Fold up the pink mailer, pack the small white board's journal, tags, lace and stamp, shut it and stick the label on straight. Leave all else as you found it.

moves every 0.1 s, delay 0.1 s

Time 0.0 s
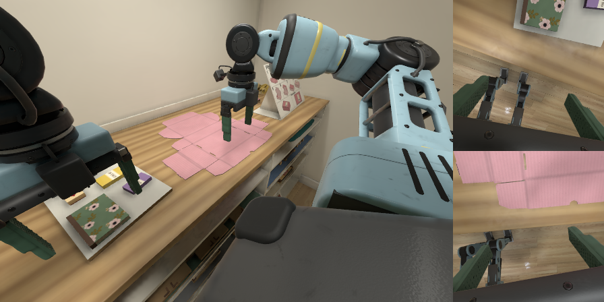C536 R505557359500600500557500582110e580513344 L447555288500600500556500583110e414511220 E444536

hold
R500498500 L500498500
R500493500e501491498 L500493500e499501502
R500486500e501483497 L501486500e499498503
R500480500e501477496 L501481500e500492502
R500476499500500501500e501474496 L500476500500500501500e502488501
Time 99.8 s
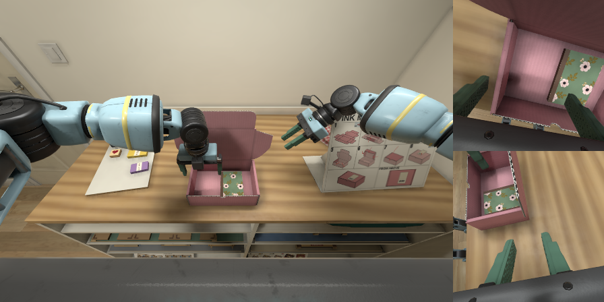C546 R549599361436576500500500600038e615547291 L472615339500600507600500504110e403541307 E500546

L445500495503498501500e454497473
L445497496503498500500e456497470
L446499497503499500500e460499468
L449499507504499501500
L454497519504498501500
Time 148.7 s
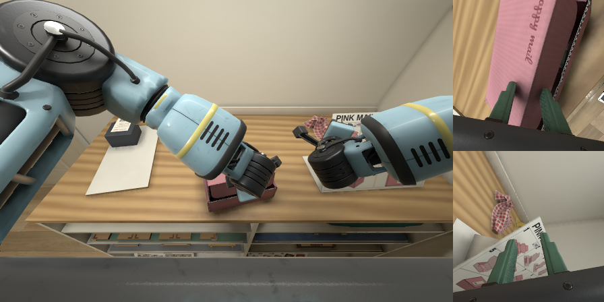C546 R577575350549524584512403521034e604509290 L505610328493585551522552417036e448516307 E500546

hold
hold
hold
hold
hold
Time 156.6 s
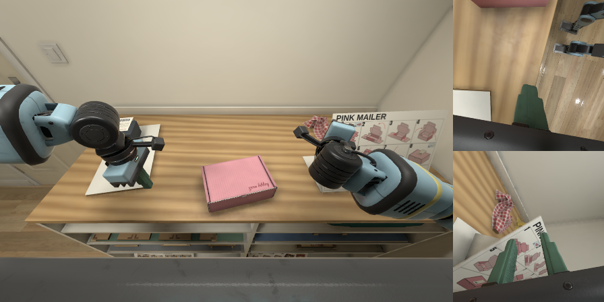C546 R577575350549525584513403521034e621576276 L440600316511599500499500400000e370524280 E500546

Re487530491
Re485530491
Re483530491
Re480531491
R500500499e484523493
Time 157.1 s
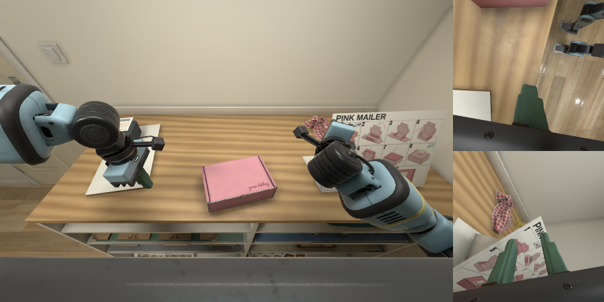C546 R577575350549525584513403521034e613592271 L440600316511599500499500400000e370524281 E500546

Re493510496
R500500500
hold
hold
hold
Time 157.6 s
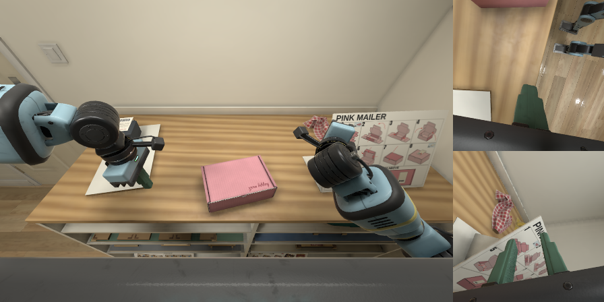C546 R577575350549524584513403521034e609598269 L440600316511599500499500400000e370524280 E500546

hold
B500502500
B500504500
B500505500
B500507500
B500508500
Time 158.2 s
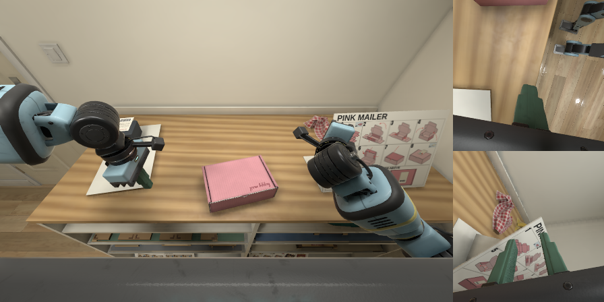C546 R577575350549524584513403521034e609598269 L440600316511599500499500400000e370524280 E500546

B500510500
B501511500
B501513500
B500514500
B500516500
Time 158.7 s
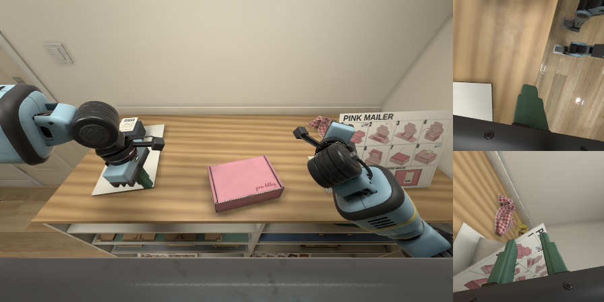C546 R577575350549524584513403521034e609598269 L440600316511599500499500400000e370524280 E500546

B500517500
B500519500
B501520500
B501521499
B501522499
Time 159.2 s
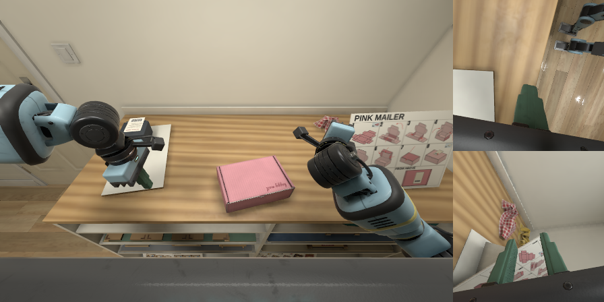C546 R577575350549524584513403521034e609598269 L440600316511599500499500400000e370524280 E500546

B500524500
B500526500
B501527500
B501528500
B501528500
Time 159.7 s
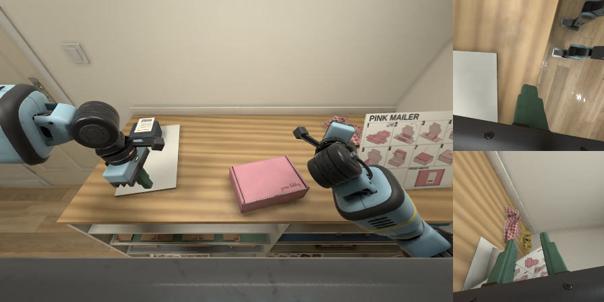C546 R577575350549524584513403521034e609598269 L440600316511599500499500400000e370524281 E500546

B500529500
B500531500
B501532499
B501533499
B501534500
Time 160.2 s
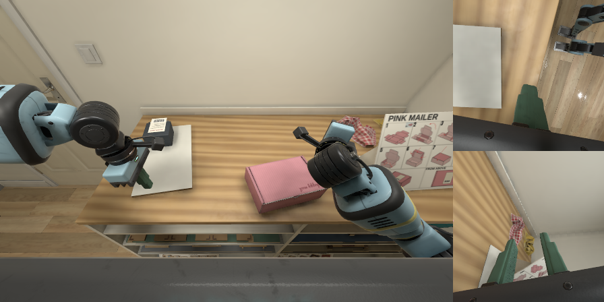C545 R577575350549524584513403521034e609598270 L440600316511599500499500400000e370524281 E500546

B501535500
B501536500
B501536500
B501537500
B501537499
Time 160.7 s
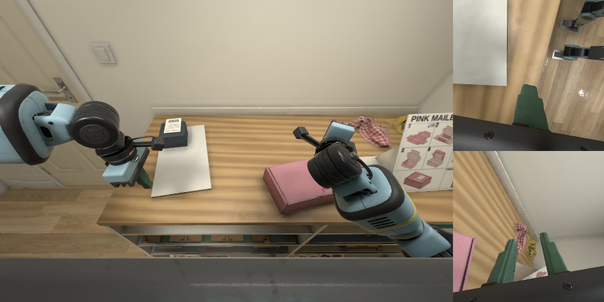C546 R577575350549524584513403521034e609598269 L440600316511599500499500400000e370524280 E500546

B500538499
B500539500
B501540500
B501540500
B501540500
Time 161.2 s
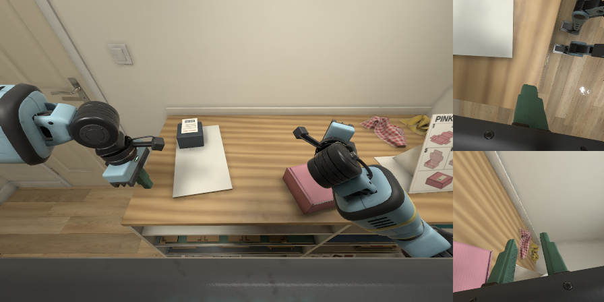C546 R577575350549524584513403521034e609598269 L440600316511599500499500400000e370524281 E500546

B501540500
B501540499
B501540499
B501541500
B501541500
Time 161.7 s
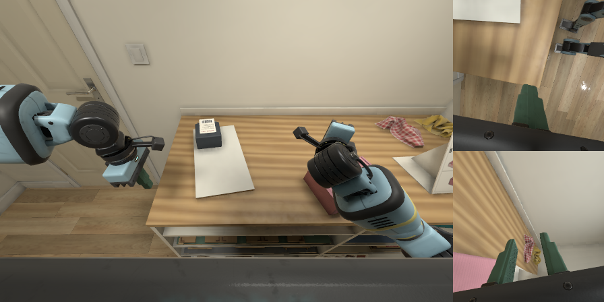C546 R577575350549524584513403521034e607598269 L440600316511599500499500400000e368524281 E500546

B501541500
B501541499
B501541499
B501541500
B501541500
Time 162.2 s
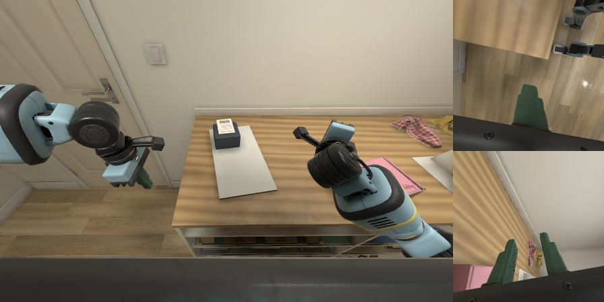C546 R577575350549524584513403521034e609598269 L440600316511599500499500400000e370524280 E500546

B501540500
B501540500
B501539500
B501539499
B501538499
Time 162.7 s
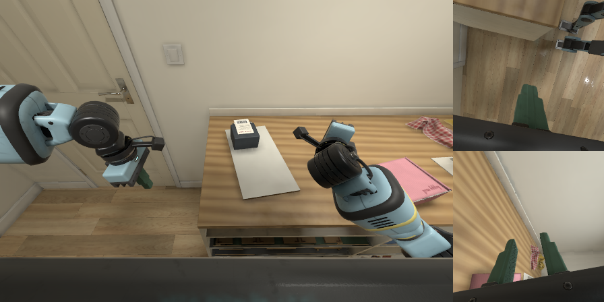C546 R577575350549524584513403521034e609598269 L440600316511599500499500400000e370524280 E500546

B500537500
B500537500
B501537500
B501536500
B501535500
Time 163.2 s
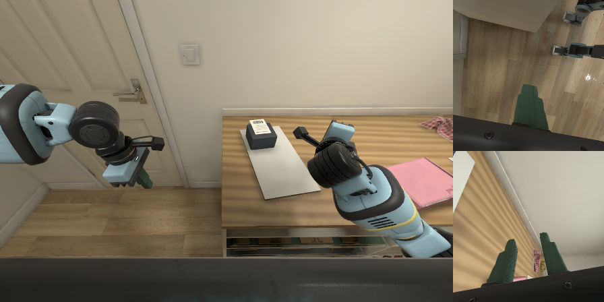C546 R577575350549524584513403521034e609598269 L440600316511599500499500400000e370524281 E500546

B501534499
B501533499
B501532500
B501531500
B500530500
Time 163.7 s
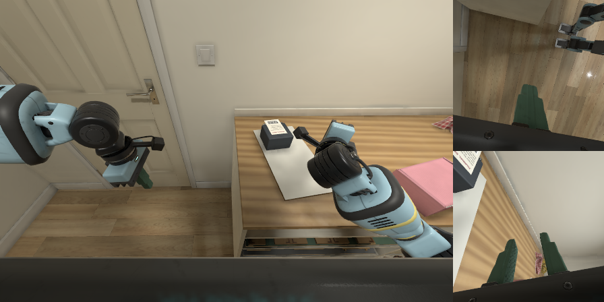C546 R577575350549524584513403521034e609598269 L440600316511599500499500400000e370524280 E500546

B500529500
B501527500
B501526500
B501525499
B500524499
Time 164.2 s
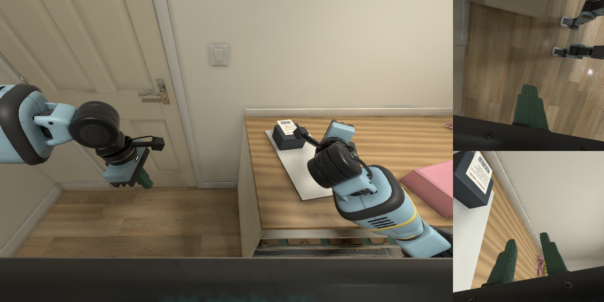C546 R577575350549524584513403521034e609598269 L440600316511599500499500400000e370524280 E500546

B500523500
B500522500
B501520500
B501519500
B500517500
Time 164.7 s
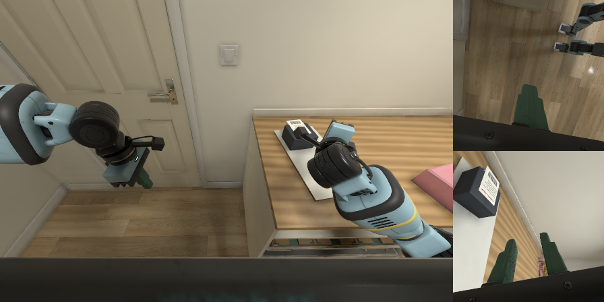C546 R577575350549524584513403521034e609598269 L440600316511599500499500400000e370524281 E500546

B500516500
B500514500
B500513500
B501511500
B501510500
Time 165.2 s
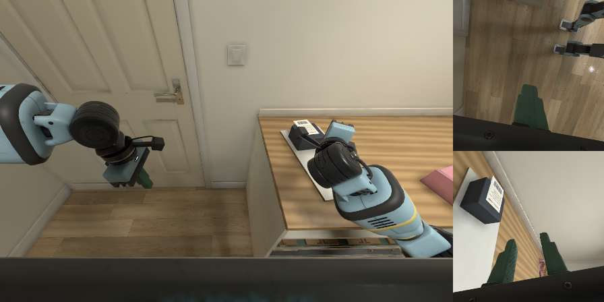C546 R577575350549524584513403521034e609598269 L440600316511599500499500400000e370524280 E500546

B500508500
B500507500
B500505500
B500504500
hold
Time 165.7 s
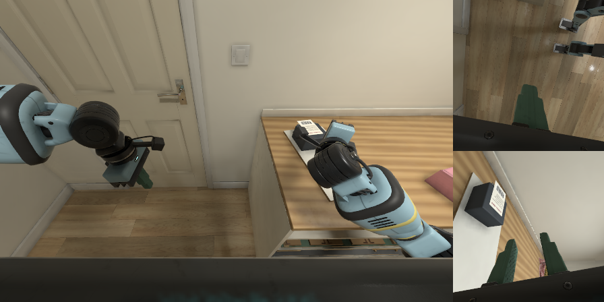C546 R577575350549524584513403521034e609598269 L440600316511599500499500400000e370524281 E500546

B501501500
B507503500
B516507500
B525510500
B534514500
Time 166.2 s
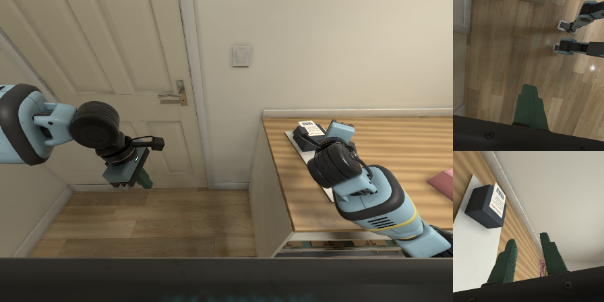C545 R577575350549524584513403520034e608598271 L440599316510599500499500400000e369524282 E500546

B541517500
B548520501
B553522501
B558524501
B561525501
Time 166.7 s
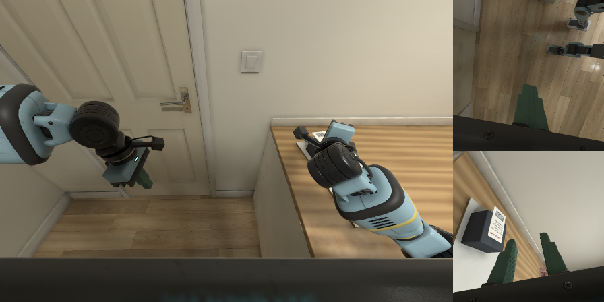C545 R577575350549524584513403521034e609598270 L440600316511599500499500400000e370524281 E500546

B563526501
B563526500
B561526500
B558524501
B555523501
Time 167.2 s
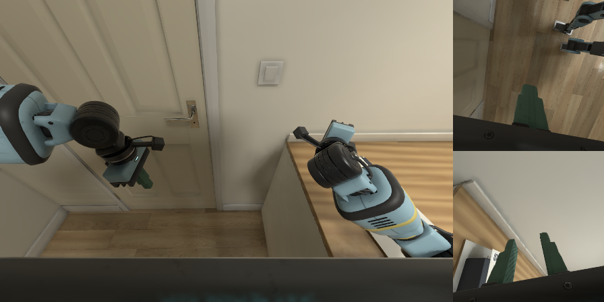C546 R577575350549524584513403521034e609598269 L440600316511599500499500400000e370524280 E500546

B550520501
B544518501
B536515500
B528512500
B519508500
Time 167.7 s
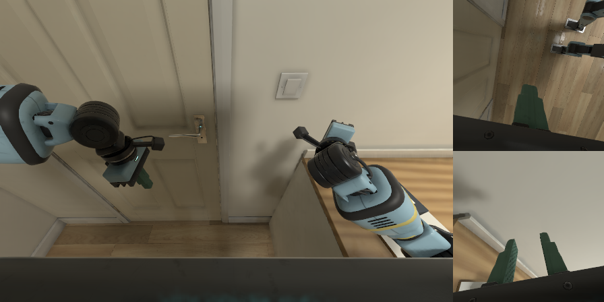C546 R577575350549525584513403521034e609598268 L440600316511599500499500400000e370524280 E500546

B510504500
hold
hold
hold
hold
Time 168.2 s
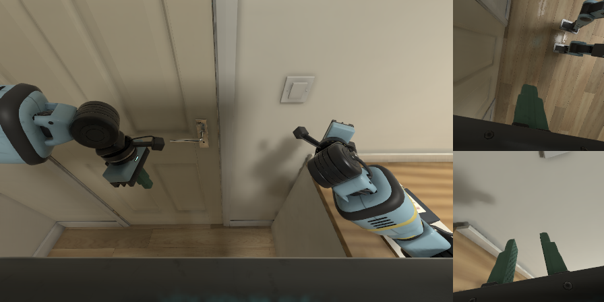C546 R577575350549524584513403521034e609598269 L440600316511599500499500400000e370524280 E500546

hold
hold
hold
hold
R508505497501507500500
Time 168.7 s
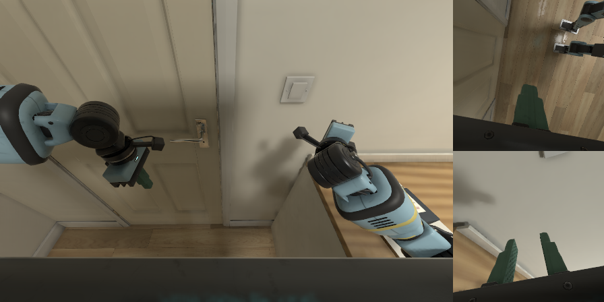C546 R577575350549524584513403521034e609598269 L440600316511599500499500400000e370524280 E500546

R517511494502515499500
R520513492503518498500
R520511492503518499500e488511498
R519512492503517499500e483516496
R518513491503517499500e481518495
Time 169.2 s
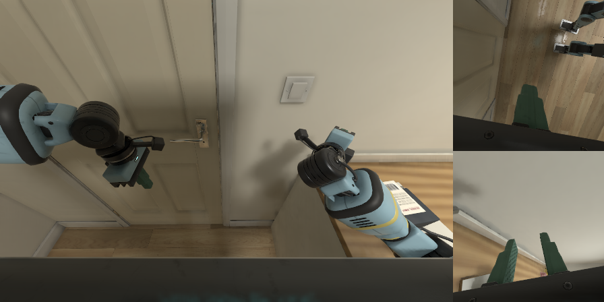C546 R584579347566521573515402515034e605602269 L440600316511599500499500400000e370524280 E500546

R518513491503518499500e480517495
R518511491503518498500e480514496
R518512491502518498500e480513496
R518513491502518499500e480513497
R517512490503517499500e479512497
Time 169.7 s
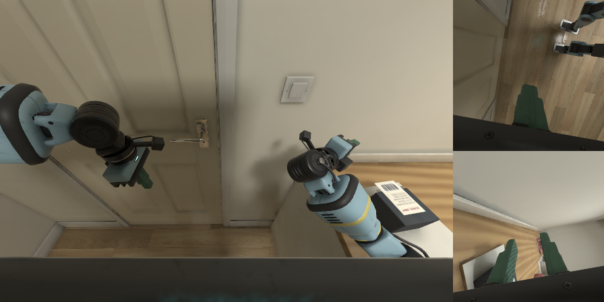C546 R595587342588516545516401503034e595610266 L440600316511599500499500400000e370524280 E500546

R517512490503517499500e479511498
R517512491503518499500e479509500
R517513491502518499500e479507501
R516512490502517499500e479506502
R516513490503517499500e480504503
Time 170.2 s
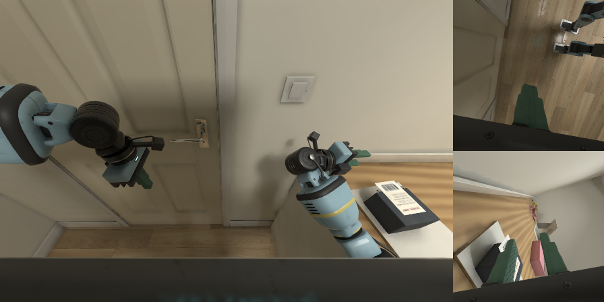C546 R605593337598513514514401493034e584616265 L440600316511599500499500400000e370524280 E500546

R515513491503517498500e481503505
R516512491503518498500e481500508
R515513490502518499500e482499509
R515512490503517499500e483497511
R515513491503517499500e485495513
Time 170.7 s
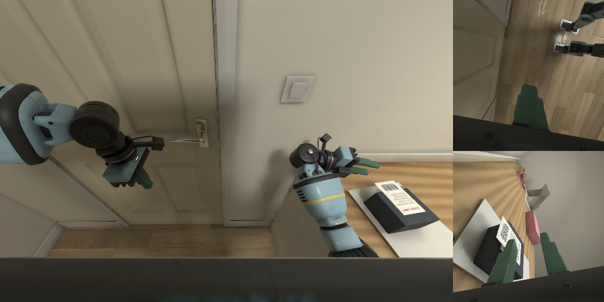C546 R614600332598511481508402484034e573616269 L440600316511599500499500400000e370524280 E500546

R513512492503516499500e488493514
R508508495501510500500e493496509
Re497499503
hold
hold
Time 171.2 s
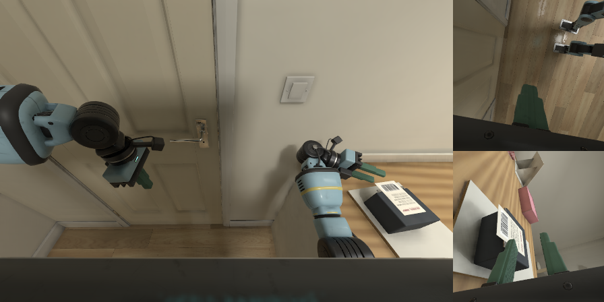C546 R619605328591511460503402480034e568614274 L440600316511599500499500400000e370524280 E500546

hold
R502522499500500500506e487504496
R504541498e476505494
R506533498e482503497
R510511501e494499501
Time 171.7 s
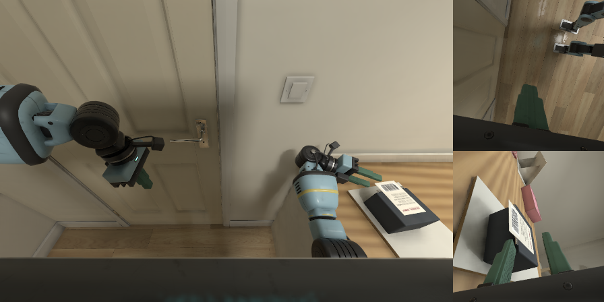C546 R620614328591511460503402480040e563615273 L440600316511599500499500400000e370524280 E500546

R517502502e500497504
R522501503e506496505
R524500504
R523500504
R515500502
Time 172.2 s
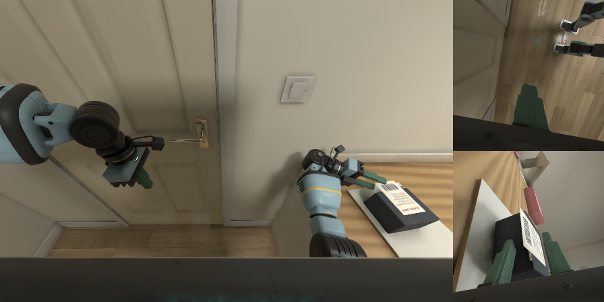C546 R628617329591511460503402480040e564614275 L440600316511599500499500400000e370524280 E500546

hold
hold
R499500500500499500460
hold
hold
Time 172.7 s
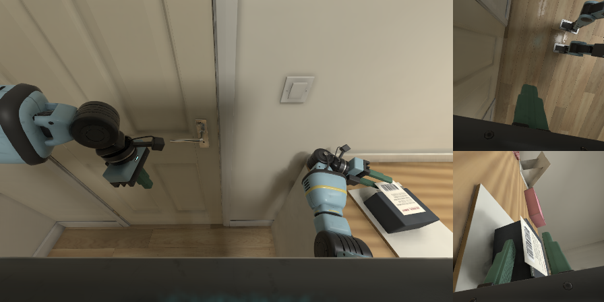C546 R634617330591511461503402480039e566613276 L440600316511599500499500400000e370524280 E500546

R500500500
hold
hold
R500501501
R499498504
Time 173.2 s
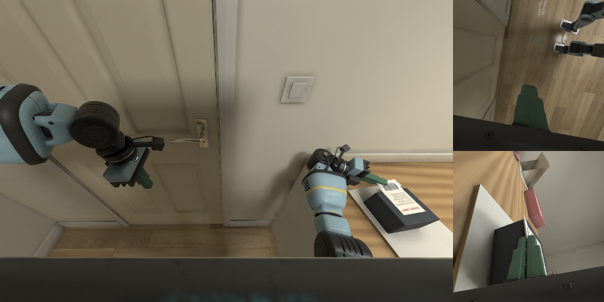C546 R634617330591510461502402480000e566613276 L440600316511599500499500400000e370524281 E500546

R499492507
R498480510
R499470509
R499462505
R497459501500499500500e493496506
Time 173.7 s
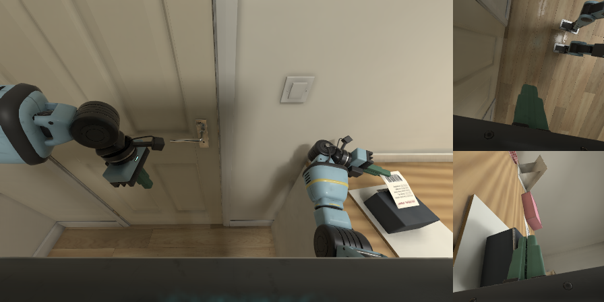C546 R633607333591511461503402480000e566611279 L440600316511599500499500400000e370524280 E500546

R491469502499493501500e483504497
R484480506498486501500e481511487
R480488507497483500500e484514481
R480490508497482500500
R479491508497482501500
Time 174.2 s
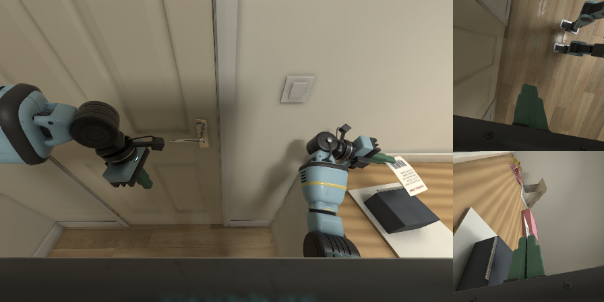C546 R626594335597511480508402484000e559614276 L440600316511599500499500400000e370524280 E500546

R479491508497482501500
R478491508497483501500
R478491507497483501500
R478491508497483501500
R479491508498483501500
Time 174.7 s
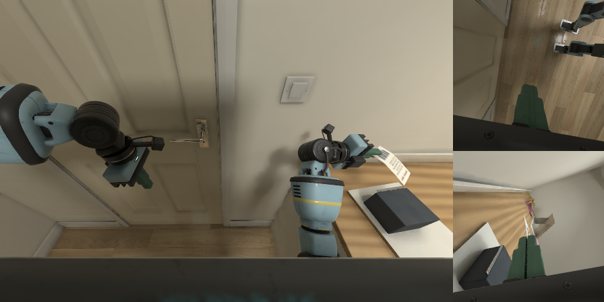C546 R614588340598513513514401493000e553619266 L440600316511599500499500400000e370524280 E500546

R478491508498482501500
R477491507497482501500
R477491507497483501500
R477491508498483501500
R477492508497482501500
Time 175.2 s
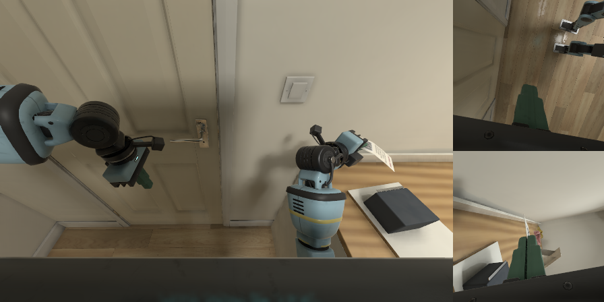C546 R603584344590516541517401502000e550622259 L440600316511599500499500400000e370524280 E500546

R477492507497482501500
R477491507498483501500
R477491507497483501500
R476491506497483501500e508501499
R476491506497482501500
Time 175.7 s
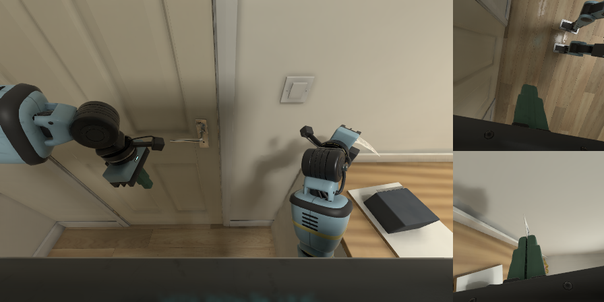C546 R589578348569521569515402514000e550623256 L440600316511599500499500400000e370524280 E500546

R476492506497482501500
R477492506498484501500
R485495504499490501500
hold
hold
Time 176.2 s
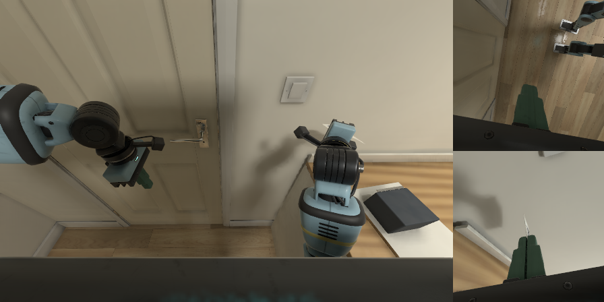C546 R578575351549524584512403521000e554623257 L440600316511599500499500400000e370524280 E500546

hold
B497499500
B491498500
B481495500
B470493500
B461490500
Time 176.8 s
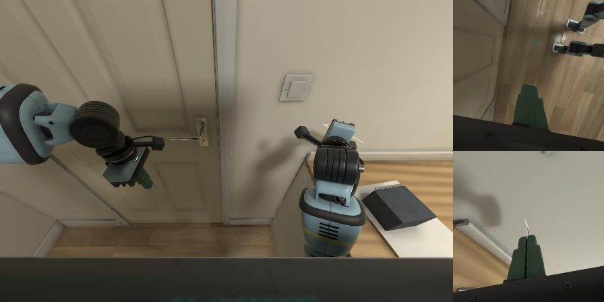C546 R578575350549524584512403521000e554623256 L440600316511599500499500400000e370524279 E500546

B453488499
B446487499
B441486500
B438485500
B436484500
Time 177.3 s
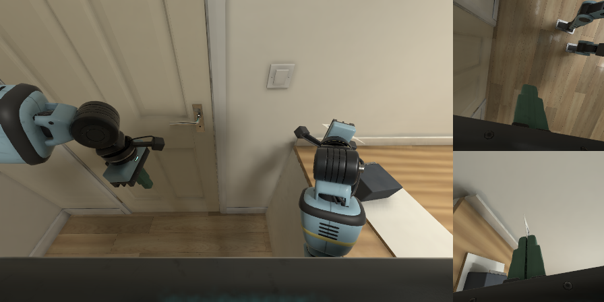C546 R578575350549524584512403521000e554623257 L440600316511599500499500400000e370524280 E500546

B435484499
B436484499
B438485499
B443486500
B449487500
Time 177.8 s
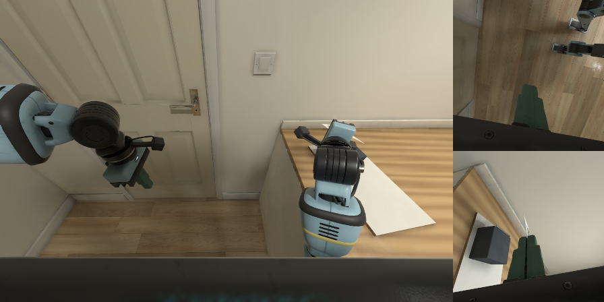C545 R578575351549524584512403521000e554623257 L440600316511599500499500400000e370524281 E500546

B456489500
R500501502 B464491500
B472493500
B482496500
hold
